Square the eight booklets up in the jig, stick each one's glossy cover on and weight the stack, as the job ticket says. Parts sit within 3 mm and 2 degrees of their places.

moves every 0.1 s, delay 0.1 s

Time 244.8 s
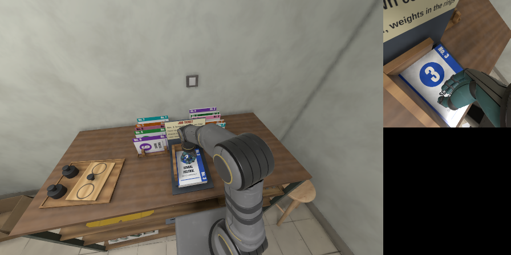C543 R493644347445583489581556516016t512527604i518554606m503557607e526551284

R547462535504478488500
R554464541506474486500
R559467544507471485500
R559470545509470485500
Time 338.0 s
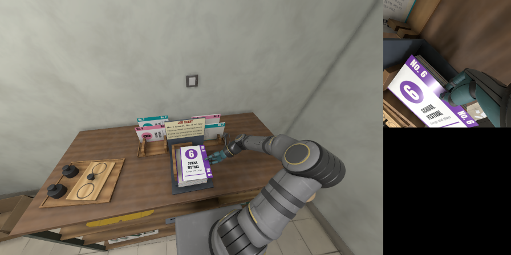C542 R522650354402518488518598502000t513535603i518542605m503543604e572566295

R498510505
hold
hold
hold
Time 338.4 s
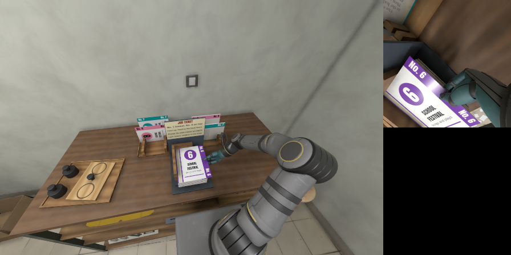C542 R521653355404524488523597503000t513535603i518542605m503543604e570567297

hold
Rt504527485i498479489m501489494
Rt501510496i499493497m500496498
Rt500499500i500501500m500501500
Rt500499500i500501500
Rt500499500i500502500m500502500
Rt500499500i500502500m500502500
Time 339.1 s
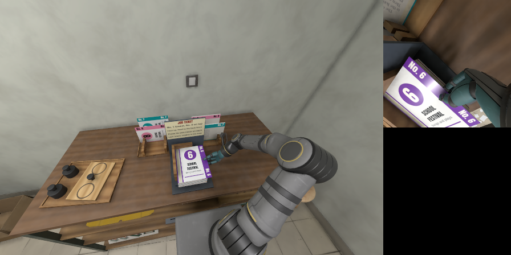C542 R521653355404524489524597503000t513533604i517544606m503544605e570567298

Rt500495500i500507500m500506500
Rt500493500i500507499m500506500
Rt500495500
Ri500503500
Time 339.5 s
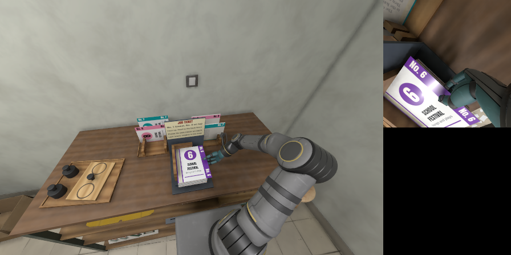C542 R521653355404524489524597503008t513529604i517549605m503549605e570567298

R501500500
R506501501
R512502502
R518502503500499499500
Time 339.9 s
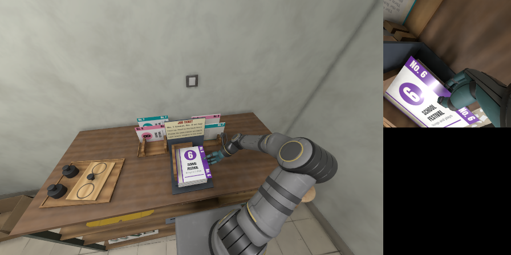C542 R521653355404524489524597503012t513527604i517552605m503551605e570567297

R520500502
R516496497500497497500
R510493492501496495500
R503493490501496495500e493490491
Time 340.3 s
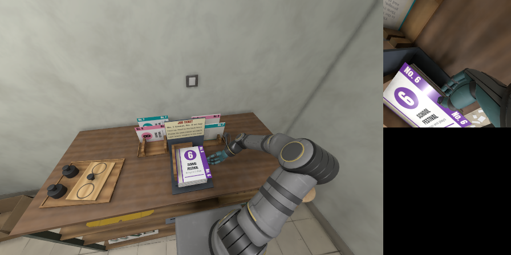C543 R522652351404525488525597503013t513527604i517552605m503551605e566566292

R496494491501496495500e493491492
R490496494
R485497496
R482499498
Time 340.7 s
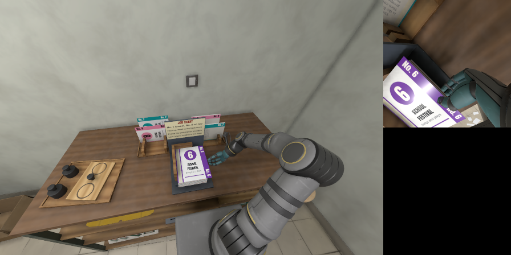C542 R527652353406530484530595505013t513527604i517552605m503551605e569564295

R481499499
R484500502
R487500504
hold
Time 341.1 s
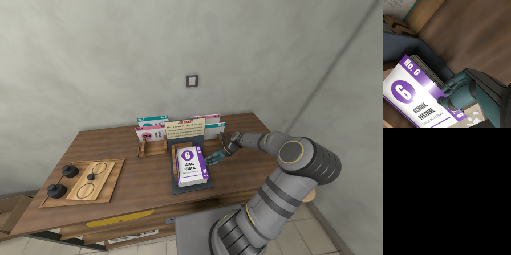C542 R521651352406531483530595506013t513527604i517552605m503551605e567563295

hold
hold
hold
R504498502m501501501
R508495502500500499500
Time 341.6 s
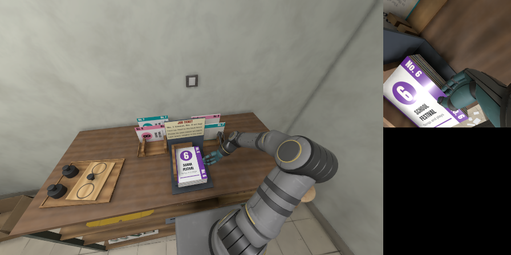C542 R519652353406531483530595506013t513527604i517552605m503552605e566563296

R509488502500500496500
R505480501501500492500
R497476501502500489500
R489478499502500487500m499499500
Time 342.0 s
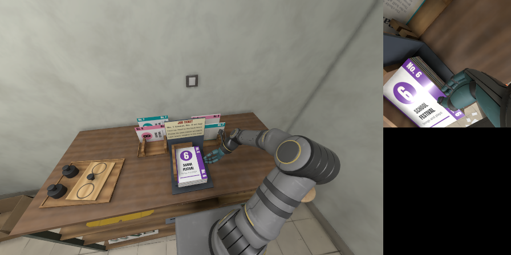C543 R517646349408536484535593506013t513527604i517552605m504553606e560560289

R478485498503500485500
R468492497503500482500
R459497496504500479500
R452499496504500477500
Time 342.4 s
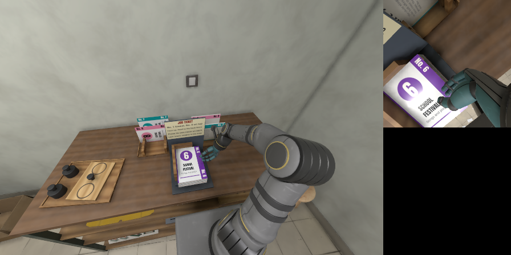C542 R515644353416551485551586509013t513527604i517552605m503552606e554555290

R448500495504500475500
R448501496504500475500
R454501497505500478500
R463503497504500482500
